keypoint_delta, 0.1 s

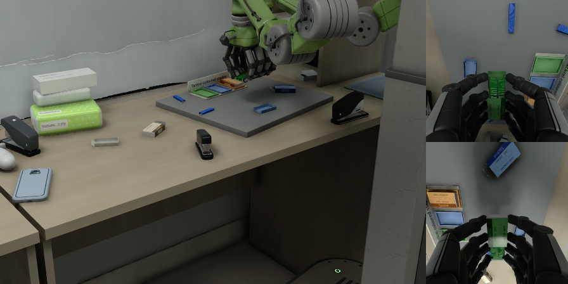R 137 515 1762, -5 100 -6, 74 0 -67, 32, tips 18 -23 146, 18 25 146, -18 24 146, -18 -23 146. L 93 515 1714, 5 100 5, -73 0 69, 28, tips 18 22 146, 18 -23 146, -18 -22 146, -18 22 146. Base. Camera 625, 0 39 92, 100 -1 0

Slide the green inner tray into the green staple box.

R500500500511500490489500510t500507498i500488497m500487496r500512496 L500500500511500490489500510t500498499i500503499m500503499r500497499 B500500500
